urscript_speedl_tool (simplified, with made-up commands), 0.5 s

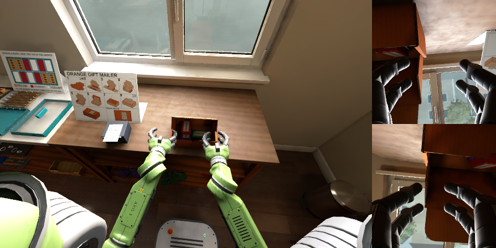R 133 559 376, 6 30 95, -99 12 3, 32, tips 18 -25 147, 18 24 147, -18 24 147, -18 -25 147. L -108 583 409, 3 44 90, -99 -10 8, 74, tips 18 45 146, 18 -44 147, -18 -44 147, -18 44 147. Base. Head 5 51. Camera 709, 0 78 63, 100 0 0

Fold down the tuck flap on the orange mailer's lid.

right: speedl(in_tool([-0.062, 0.016, -0.044, -0.11, 0.28, -0.49]), a=5)
right: rq_move(187)
right: set_thumb([0.000, 0.000, 0.000])
right: set_index([0.000, 0.002, 0.000])
right: set_middle([0.000, 0.002, 0.000])
right: set_ring([0.000, 0.000, 0.000])
left: speedl(in_tool([-0.011, 0.052, 0.014, 0.17, 0.50, 0.40]), a=5)
left: rq_move(85)
left: set_thumb([0.000, 0.000, 0.000])
left: set_index([0.000, 0.000, 0.000])
left: set_middle([0.000, 0.000, 0.000])
left: set_ring([0.000, 0.000, 0.000])
set_base([0.000, 0.000, 0.000])
set_head([0.00, 0.00])
